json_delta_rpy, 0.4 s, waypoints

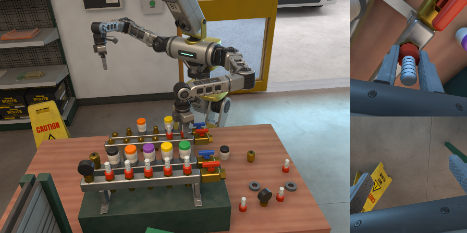R 321 -440 1099, 0 0 -100, 65 76 0, 110. L 517 247 985, 0 0 -100, 48 88 0, 27. Base. Camera 1384 872 1759, -67 -51 -54, -58 81 -5

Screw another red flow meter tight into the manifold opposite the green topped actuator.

{"right": {"position": {"x": -0.7, "y": -0.4, "z": 0.2}}, "left": {"position": {"x": 0.0, "y": 0.0, "z": 4.0}, "rotation": {"roll": 0.0, "pitch": -0.1, "yaw": 0.1}, "grip": 0.37}, "base": {"forward": -0.2, "left": 0.0, "turn_left": 0.0}}
